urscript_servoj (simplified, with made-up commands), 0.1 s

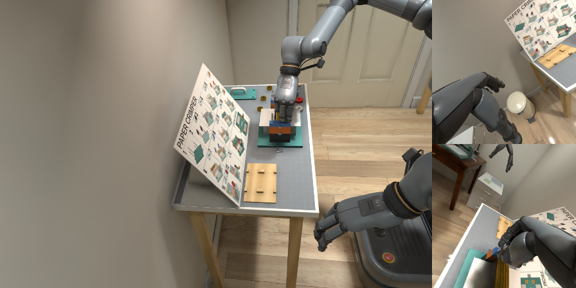R joints 90 65 -87 109 111 -39 -18, 571 -42 924, 3 5 -100, 31 95 6, 5, tips 17 36 123, 25 59 124, 6 56 125, -14 42 57. L joints -25 87 38 105 -92 67 -172, 479 427 998, 0 0 -100, -100 -1 0, 96, tips 17 13 122, 29 -106 123, 6 -107 125, -18 -107 121. Torso joints 567. Base. Camera 641 777 1609, 17 -70 -69, -99 -10 -14
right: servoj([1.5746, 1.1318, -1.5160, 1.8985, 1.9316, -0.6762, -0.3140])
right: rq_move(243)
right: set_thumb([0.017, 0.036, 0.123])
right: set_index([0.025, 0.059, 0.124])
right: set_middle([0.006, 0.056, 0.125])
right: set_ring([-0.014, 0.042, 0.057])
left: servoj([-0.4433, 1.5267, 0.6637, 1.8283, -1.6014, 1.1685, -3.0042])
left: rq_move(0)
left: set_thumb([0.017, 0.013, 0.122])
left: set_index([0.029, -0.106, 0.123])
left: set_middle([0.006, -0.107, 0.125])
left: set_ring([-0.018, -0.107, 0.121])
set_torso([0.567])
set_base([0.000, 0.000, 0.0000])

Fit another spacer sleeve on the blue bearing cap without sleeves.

right: servoj([1.5807, 1.1260, -1.5387, 1.8958, 1.9335, -0.6576, -0.3199])
right: rq_move(255)
right: set_thumb([0.018, 0.048, 0.119])
right: set_index([0.025, 0.052, 0.122])
right: set_middle([0.006, 0.050, 0.122])
right: set_ring([-0.013, 0.042, 0.057])
left: servoj([-0.4438, 1.5263, 0.6617, 1.8285, -1.6022, 1.1664, -3.0043])
set_torso([0.568])
set_base([0.000, 0.000, 0.0004])
